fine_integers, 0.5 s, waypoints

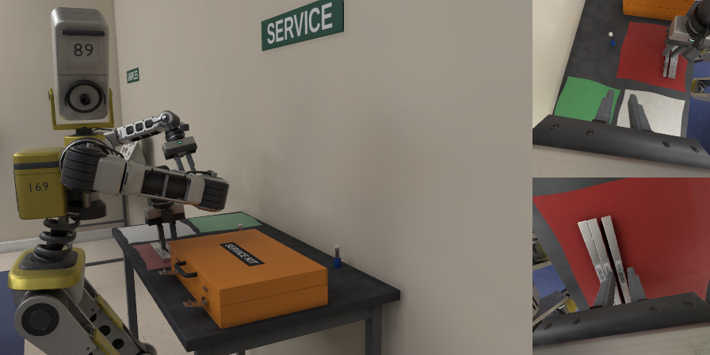R 248 89 28, 8 1 -100, 98 16 8, 22. L 349 317 210, 22 -47 -85, -97 -15 -17, 26. Base. Camera 130 -1377 450, 28 95 -16, 96 -29 -3
24812,8875,2814,20068,23486,917,2213,34881,31668,21010,21129,-18912,7397,2567,0,0,0

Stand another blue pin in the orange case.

28633,6466,9081,18658,24518,433,2213,34882,31668,21013,21129,-18912,7397,2567,-3,1,0
